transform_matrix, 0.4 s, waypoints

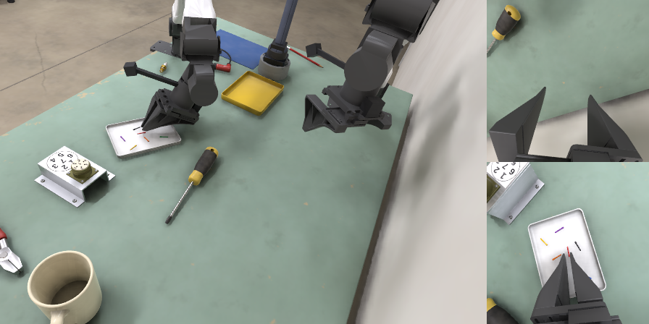R 459 -198 28, 34 -36 -87, -74 -67 -1, 9. L 428 182 166, 10 -4 -99, -64 76 -10, 75. Camera 974 135 555, -69 -12 -71, -32 94 15
right matrix: 0.583 -0.740 0.336 0.459 -0.646 -0.673 -0.360 -0.198 0.493 -0.007 -0.870 0.028; gripper: 0.009
left matrix: -0.762 -0.639 0.100 0.428 -0.645 0.763 -0.040 0.182 -0.051 -0.095 -0.994 0.166; gripper: 0.075

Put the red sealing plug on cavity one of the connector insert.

right matrix: 0.614 -0.715 0.333 0.462 -0.618 -0.699 -0.361 -0.201 0.491 0.016 -0.871 0.020
left matrix: -0.762 -0.639 0.100 0.428 -0.645 0.763 -0.040 0.181 -0.051 -0.095 -0.994 0.166
